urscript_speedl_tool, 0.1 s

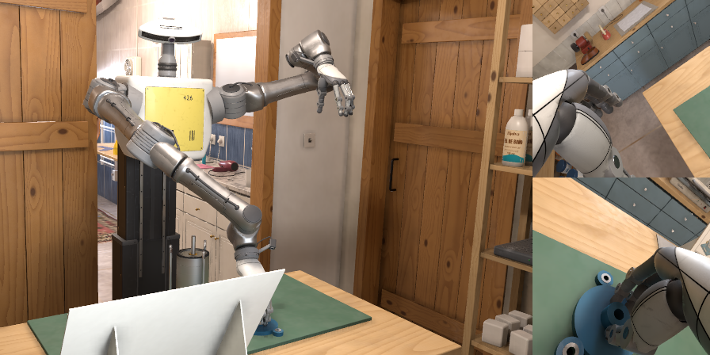R 5 589 1374, 0 100 0, 34 0 -94, 21, tips 16 32 134, 26 71 135, 6 68 135, -11 45 62. L 202 73 1780, 0 100 0, -56 0 83, 104, tips 9 10 133, 25 -112 135, 7 -113 135, -11 -113 131. Base. Camera 626, 1 16 99, 100 -4 0

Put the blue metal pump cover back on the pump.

speedl(in_tool([0.002, 0.004, -0.072, 0.00, 0.00, 0.00]), a=5) # right
rq_move(240) # right
set_thumb([-0.010, -0.008, -0.001]) # right
set_index([0.000, 0.000, 0.000]) # right
set_middle([0.000, 0.000, 0.000]) # right
set_ring([0.000, 0.000, 0.000]) # right
speedl(in_tool([0.000, 0.000, 0.000, 0.00, 0.00, 0.00]), a=5) # left
rq_move(0) # left
set_thumb([0.000, 0.000, 0.000]) # left
set_index([0.000, 0.000, 0.000]) # left
set_middle([0.000, 0.000, 0.000]) # left
set_ring([0.000, 0.000, 0.000]) # left
set_base([0.000, 0.000, 0.00])
